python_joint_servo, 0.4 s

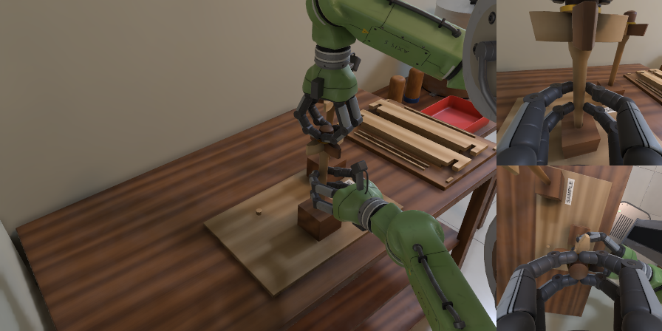R joints -41 14 74 22 57 -144 -107, 462 140 1032, 0 0 -100, -91 -42 0, 0, tips 19 -9 130, 18 7 130, -18 8 131, -18 -9 131. L joints -23 -37 7 115 101 28 -22, 459 140 926, 98 0 -21, 0 -100 0, 12, tips 18 13 146, 18 -14 146, -18 -14 146, -18 13 146. Torso joints 756. Base. Camera -97 543 1466, 74 -31 -59, -42 -91 -5
right.servo_j([-0.723, 0.248, 1.293, 0.391, 0.990, -2.505, -1.865])
right.gripper.move(0.000)
right.move_thumb(0.019, -0.009, 0.130)
right.move_index(0.018, 0.007, 0.130)
right.move_middle(-0.018, 0.008, 0.131)
right.move_ring(-0.018, -0.009, 0.131)
left.servo_j([-0.408, -0.653, 0.121, 2.007, 1.765, 0.483, -0.379])
left.gripper.move(0.012)
left.move_thumb(0.018, 0.013, 0.146)
left.move_index(0.018, -0.014, 0.146)
left.move_middle(-0.018, -0.014, 0.146)
left.move_ring(-0.018, 0.013, 0.146)
torso.move(0.756)
base.move(0.000, 0.000, 0.000)

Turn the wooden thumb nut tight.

right.servo_j([-0.724, 0.254, 1.376, 0.257, 0.924, -2.415, -1.057])
right.move_middle(-0.018, 0.006, 0.130)
right.move_ring(-0.018, -0.008, 0.130)
left.servo_j([-0.408, -0.656, 0.124, 2.011, 1.768, 0.485, -0.385])
left.gripper.move(0.000)
left.move_thumb(0.018, 0.003, 0.142)
left.move_index(0.019, -0.002, 0.141)
left.move_middle(-0.017, -0.003, 0.142)
left.move_ring(-0.017, 0.004, 0.142)
torso.move(0.754)
